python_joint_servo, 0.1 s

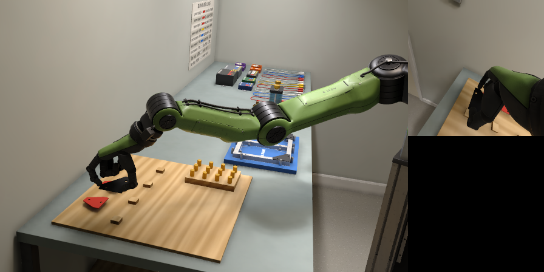R joints 59 36 43 -73 45, 647 -585 108, 15 6 -99, 37 -93 0, 32, tips 15 14 111, 16 79 111, 6 45 65, -10 42 58. Torso joints 672. Base. Camera 1234 87 592, -76 -54 -36, -60 80 7
arm.servo_j([1.026, 0.631, 0.745, -1.268, 0.780])
arm.gripper.move(0.032)
arm.move_thumb(0.015, 0.014, 0.111)
arm.move_index(0.016, 0.079, 0.111)
arm.move_middle(0.006, 0.045, 0.065)
arm.move_ring(-0.010, 0.042, 0.058)
torso.move(0.672)
base.move(0.000, 0.000, 0.000)

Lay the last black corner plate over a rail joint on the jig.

arm.servo_j([1.022, 0.630, 0.739, -1.259, 0.783])
arm.gripper.move(0.017)
arm.move_thumb(0.015, 0.017, 0.111)
arm.move_index(0.016, 0.076, 0.111)
arm.move_ring(-0.010, 0.041, 0.058)
torso.move(0.695)
